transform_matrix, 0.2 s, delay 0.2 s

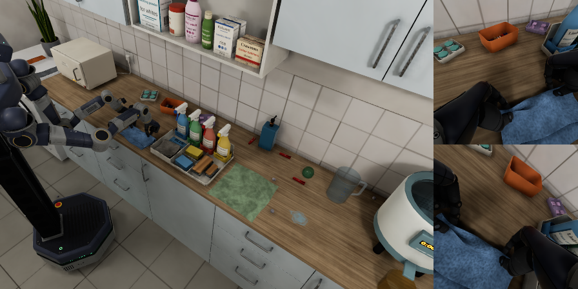R 630 -16 26, -26 -15 -95, 83 48 -30, 0, tips 15 38 123, 16 55 124, 7 45 62, -10 43 56, -22 42 51. L 553 100 29, 1 -54 -84, -82 -48 30, 0, tips 16 -36 124, 17 -55 125, 7 -45 63, -10 -43 56, -22 -42 51. Base. Camera 422 -1304 1197, 34 63 -70, 91 -41 7
right matrix: -0.499 0.827 -0.260 0.630 0.866 0.477 -0.146 -0.016 0.003 -0.298 -0.955 0.026; gripper: 0.000; thumb: 0.015 0.038 0.123; index: 0.016 0.055 0.124; middle: 0.007 0.045 0.062; ring: -0.010 0.043 0.056; little: -0.022 0.042 0.051
left matrix: 0.570 -0.821 0.009 0.553 -0.689 -0.484 -0.539 0.100 0.447 0.301 -0.842 0.029; gripper: 0.000; thumb: 0.016 -0.036 0.124; index: 0.017 -0.055 0.125; middle: 0.007 -0.045 0.063; ring: -0.010 -0.043 0.056; little: -0.022 -0.042 0.051
base: 0.000 0.000 0.000

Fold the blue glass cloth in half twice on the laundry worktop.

right matrix: -0.499 0.827 -0.260 0.627 0.867 0.477 -0.146 -0.018 0.003 -0.298 -0.955 0.026; thumb: 0.016 0.045 0.121; index: 0.017 0.049 0.122; middle: 0.007 0.045 0.064; ring: -0.011 0.043 0.056; little: -0.021 0.042 0.051
left matrix: 0.571 -0.821 0.008 0.550 -0.689 -0.484 -0.539 0.099 0.446 0.302 -0.842 0.030; thumb: 0.017 -0.046 0.121; index: 0.018 -0.045 0.121; little: -0.021 -0.042 0.051
